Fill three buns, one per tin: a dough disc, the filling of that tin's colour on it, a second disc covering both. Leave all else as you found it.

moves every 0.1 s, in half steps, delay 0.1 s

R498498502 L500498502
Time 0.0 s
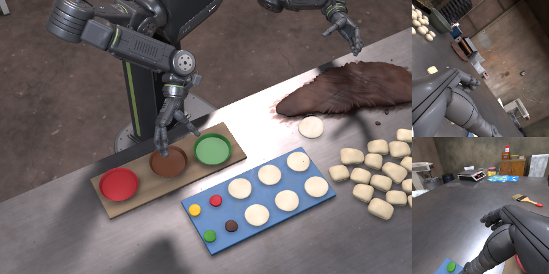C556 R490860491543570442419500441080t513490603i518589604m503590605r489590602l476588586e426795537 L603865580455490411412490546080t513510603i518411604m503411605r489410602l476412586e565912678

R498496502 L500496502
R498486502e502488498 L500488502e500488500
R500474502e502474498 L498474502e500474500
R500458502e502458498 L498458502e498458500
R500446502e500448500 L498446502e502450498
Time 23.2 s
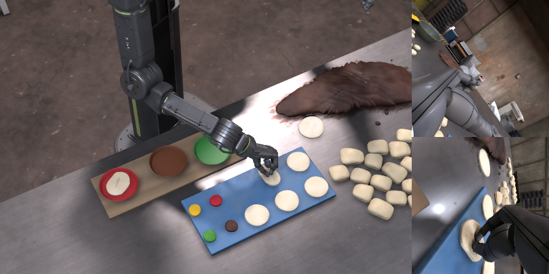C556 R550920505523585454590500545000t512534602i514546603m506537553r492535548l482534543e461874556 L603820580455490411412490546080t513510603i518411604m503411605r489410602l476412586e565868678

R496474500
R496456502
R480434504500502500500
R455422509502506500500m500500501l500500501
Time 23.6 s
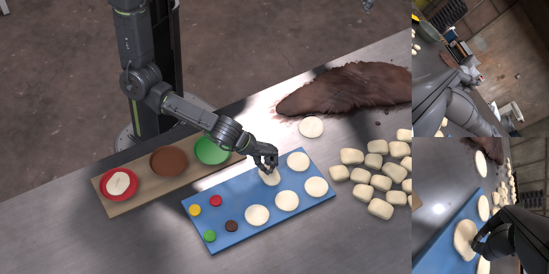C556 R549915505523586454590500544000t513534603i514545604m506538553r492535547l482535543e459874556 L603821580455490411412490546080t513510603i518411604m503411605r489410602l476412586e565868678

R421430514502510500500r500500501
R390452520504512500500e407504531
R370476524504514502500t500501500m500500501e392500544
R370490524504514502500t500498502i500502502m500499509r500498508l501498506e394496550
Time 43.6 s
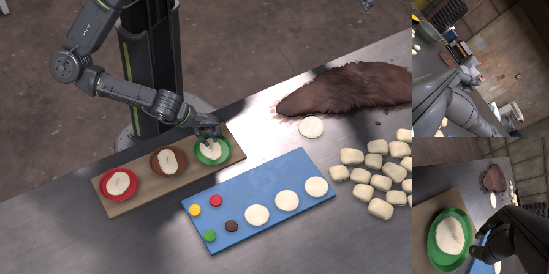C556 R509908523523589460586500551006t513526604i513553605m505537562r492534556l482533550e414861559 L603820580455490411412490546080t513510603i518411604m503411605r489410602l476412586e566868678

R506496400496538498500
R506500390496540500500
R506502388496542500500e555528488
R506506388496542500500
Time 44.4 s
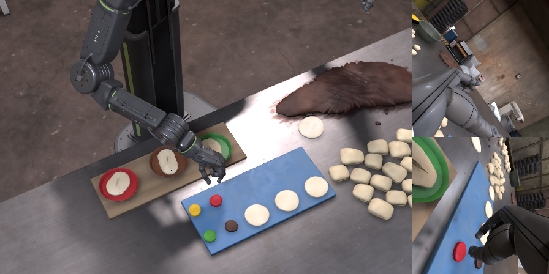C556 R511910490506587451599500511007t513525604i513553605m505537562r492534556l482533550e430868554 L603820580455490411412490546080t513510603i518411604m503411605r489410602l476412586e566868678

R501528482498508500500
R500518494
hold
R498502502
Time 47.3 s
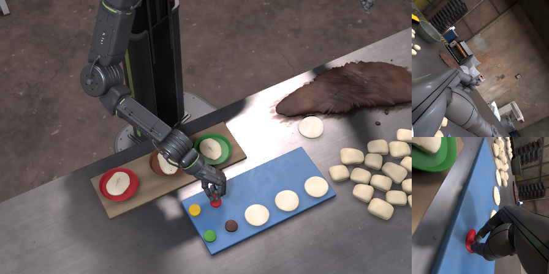C556 R511920485503587450600500506000t512532604i514545605m506537557r492534551l482534546e434869554 L603820580455490411412490546080t513510603i518411604m503411605r489410602l476412586e566868678

Rr500500498
Rm500500498r500500498l500500498
R498498502t501506498i501493498m500500498r500501498
R498494502i501494498m500501498l500501499
R496480502t501505498m500501499
R496462502500502500500r500501499
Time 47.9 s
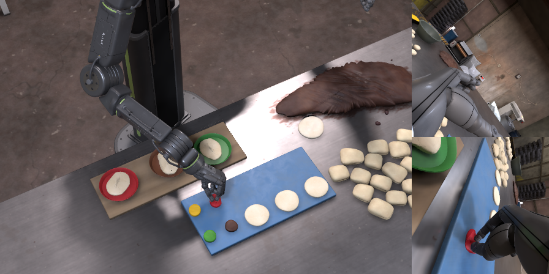C556 R511920485503587450600500506000t512532604i514545605m506538553r492534548l482534544e433869554 L603820580455490411412490546080t513510603i518411604m503411605r489410602l476412586e566868678

R482444505500504500500m500500501r500501500e481496507
R459434511500508500500t501505499
R429440517500514500500
R402456523500520500500
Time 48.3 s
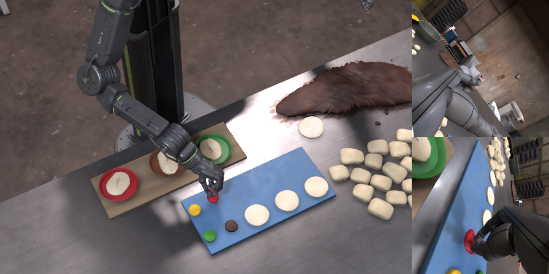C556 R507911486502587450600500503000t513532604i514545605m506538554r492535548l482535544e428868556 L603820580455490411412490546080t513510603i518411604m503411605r489410602l476412586e566868678

R384476525502524500500i501495498m500499501
R375490529502526500500l500500501e428482575
R373496529502528500500
R371500530500528500500r500500501
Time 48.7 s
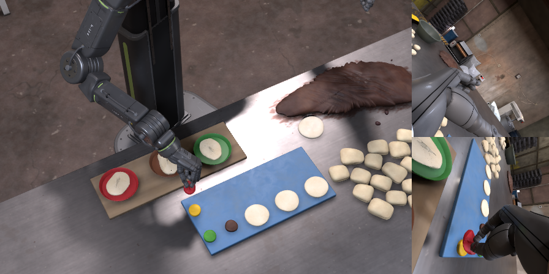C556 R489907490496587451600500490000t513532604i514545605m506537555r492535548l482535544e416865567 L603820580455490411412490546080t513510603i518411604m503411605r489410602l476412586e566868678

R370500528500528500500
R370500528500528502500
R370500528502528502500
R369500530502528502500e458464579
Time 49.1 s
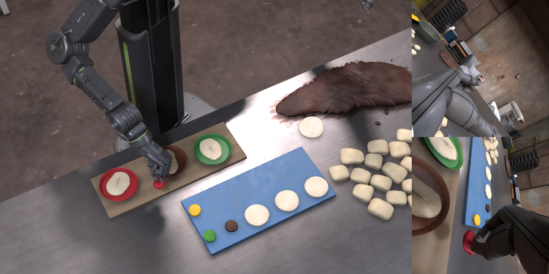C556 R467907495488587453597500475000t513532604i514545605m506537555r492535549l482535545e406860580 L603820580455490411412490546080t513510603i518411604m503411605r489410602l476412586e566868678

R375508529502526500500e466466574
R388520526500524500500
R412534519500518500500
R443546514500512500500
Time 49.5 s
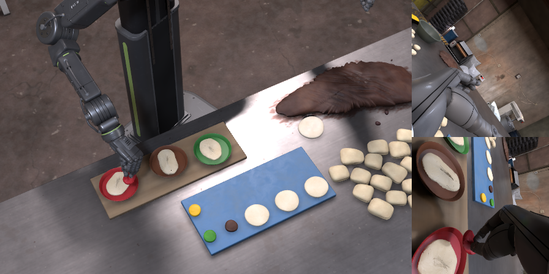C556 R447908499482588456592500461000t513532604i514545605m506537555r492535549l482535545e401854591 L603820580455490411412490546080t513510603i518411604m503411605r489410602l476412586e566868678

R471544508
R490536503
R498522502
hold
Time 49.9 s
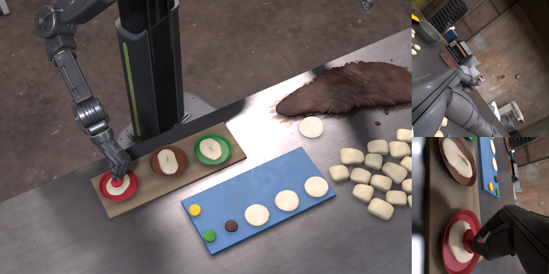C556 R442915500480588457591500458000t513532604i514545605m506537555r492535549l482535545e401854592 L603820580455490411412490546080t513510603i518411604m503411605r489410602l476412586e566868678

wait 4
R500500500
hold
hold
Rt501504499i501496499m500500501
R500498502t500501500i500499500m500500503r500499502l501499502
R500496502t500498500i499503500m500500503r500499504l500499502
R500492502t500497500i499504500m500500505l501498503
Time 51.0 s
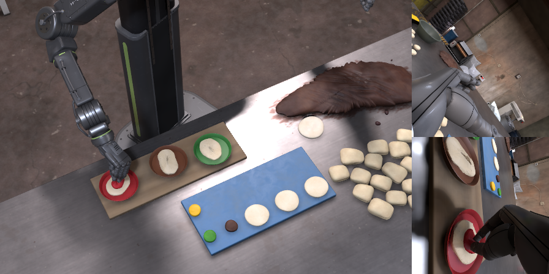C556 R442916500480588457591500458000t512532604i514545605m506537557r492535550l482534546e401855592 L603820580455490411412490546080t513510603i518411604m503411605r489410602l476412586e566868678

R500486502i499504500m500500505r500500503l500499503
R500480500m500499503
R498472500m500500502r500500502
R500466500l500500501
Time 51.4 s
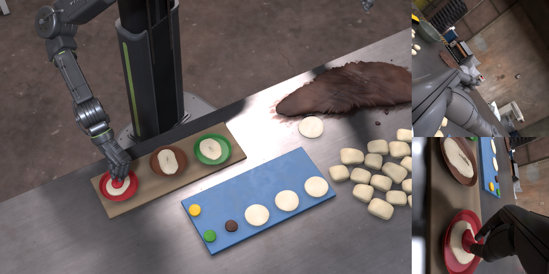C556 R442914500480588457591500458001t512529604i513549605m506536562r492534554l482533549e401854592 L603820580455490411412490546080t513510603i518411604m503411605r489410602l476412586e566868678

R500464502
R500464502
R498474502
hold
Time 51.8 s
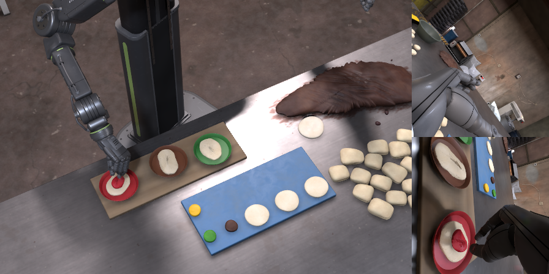C556 R442908500480588457591500458001t513529604i513550605m506537562r492534555l482533550e399852593 L603820580455490411412490546080t513510603i518411604m503411605r489410602l476412586e566868678

hold
hold
hold
R512498495t500495500i499504500
R529496488500498502500
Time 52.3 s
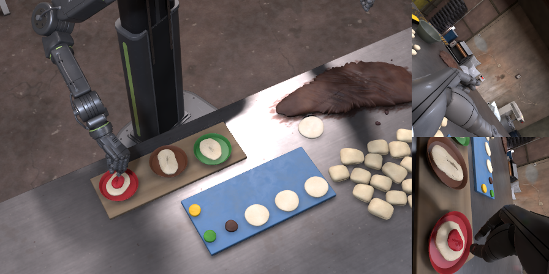C556 R442907500480588457591500458001t513529604i513550605m506537562r492534555l482533550e399852593 L603820580455490411412490546080t513510603i518411604m503411605r489410602l476412586e566868678

R552496478498494502500
R573496469498492502500i500502500e535540461
R595498461498488500500e546548443
R612498454498488500500
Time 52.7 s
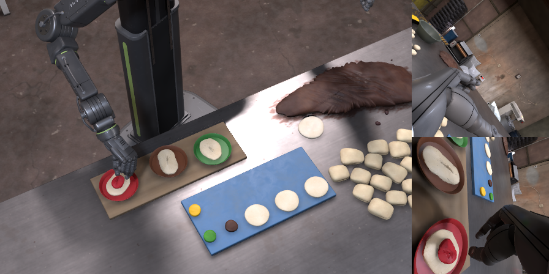C556 R451907496481587455592500461008t512525604i513553605m506537563r492534555l482533550e404858586 L603820580455490411412490546080t513510603i518411604m503411605r489410602l476412586e566868678

R620500449498486500500
R624500445496486500500
R626502445496484500500
R626502447496484500500e581536416
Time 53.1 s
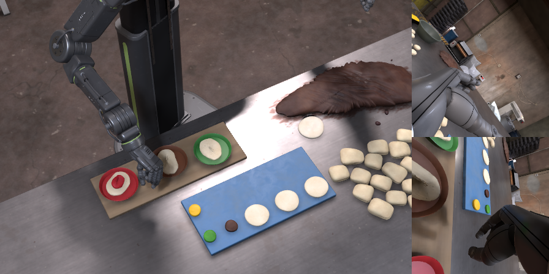C556 R471907488484587453595500468008t512524604i513554605m506537563r492534555l482533550e415866573 L603820580455490411412490546080t513510603i518411604m503411605r489410602l476412586e566868678

R626500447496484500500e586530418
R626502447496486502500
R626500447496486500500
R626502447498486500500
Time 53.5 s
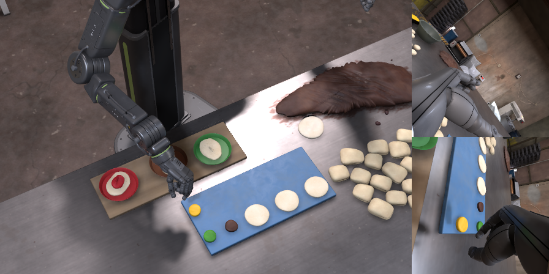C556 R492908478487586450597500476008t512524604i513554605m506537563r492534555l482533550e430870559 L603820580455490411412490546080t513510603i518411604m503411605r489410602l476412586e566868678

R624502449498484500500
R618506451498484500500
R601514457496486500500
R581524468
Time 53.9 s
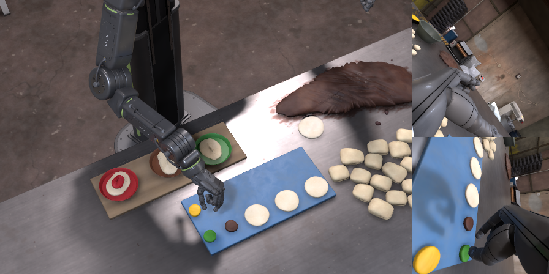C556 R512909470491585449599501484008t512524604i513554605m506537563r492534555l482533550e445869548 L603820580455490411412490546080t513510603i518411604m503411605r489410602l476412586e566868678

R550530482498494498500
R525530492
R508520499
hold
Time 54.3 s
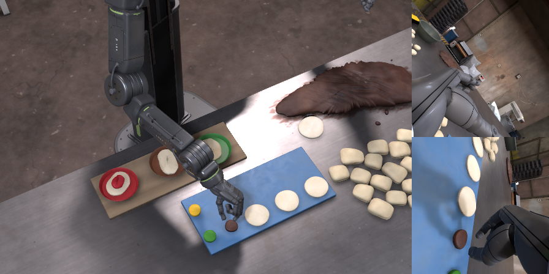C556 R521914466493585447599500488008t512524604i513554605m506537563r492534555l482533550e452869545 L603821580455490411412490546080t513510603i518411604m503411605r489410602l476412586e566868678

R500502502
hold
R498500502
Re508502505
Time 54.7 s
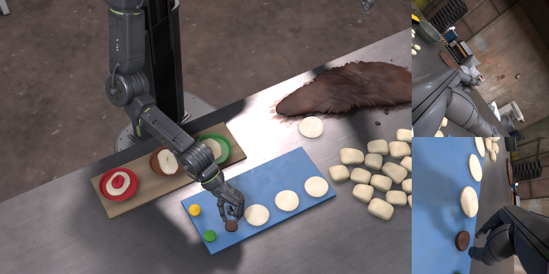C556 R521914466494585447599500488008t512524604i513554605m506537563r492534555l482533550e452869545 L603820580455490411412490546080t513510603i518411604m503411605r489410602l476412586e566868678

hold
hold
hold
hold
